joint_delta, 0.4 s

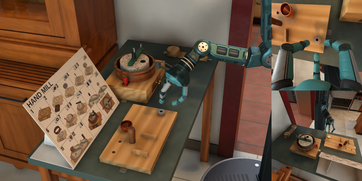R joints 7 -15 117 42 -57 114, 426 33 902, 40 4 -91, -65 -69 -32, 47, tips 0 -32 152, 28 16 153, -28 16 152. Torso joints 775. Base. Camera 504 1232 1785, 3 -82 -57, -100 0 -6

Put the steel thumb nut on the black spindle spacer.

R473585438418409610501t500500500i500500500m500500500 B500500500
